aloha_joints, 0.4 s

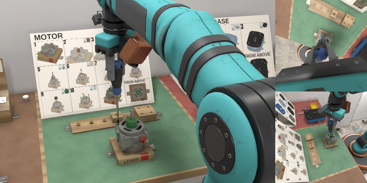R joints 8 -9 99 0 90 148, 562 -70 255, 0 0 -100, 41 -91 0, 33. Camera -180 280 655, 76 -43 -49, -48 -88 2
[0.138, -0.152, 1.721, -0.002, 1.568, 2.585, 0.30]

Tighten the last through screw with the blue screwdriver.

[0.142, -0.150, 1.724, -0.002, 1.566, 2.905, 0.01]
